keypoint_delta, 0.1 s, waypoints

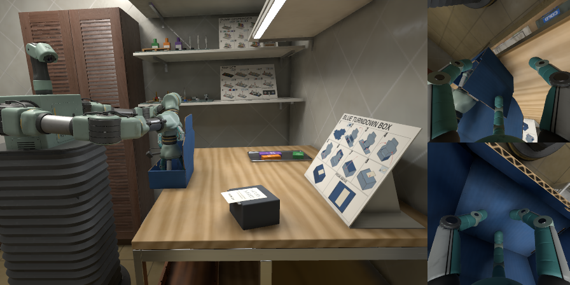R -189 351 1016, 0 100 1, 4 -1 100, 46, tips 0 -32 146, 26 15 146, -27 15 146. L -210 253 1212, 3 91 -41, 18 40 90, 104, tips 0 66 147, 52 -30 147, -47 -27 147. Base. Camera 1218, -1 20 98, 100 4 0

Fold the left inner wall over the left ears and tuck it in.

R497510500502499503502499493t500504500i496498499m505497499 L509513502494494451509472485t500495500i493504500m506503500 B500500500
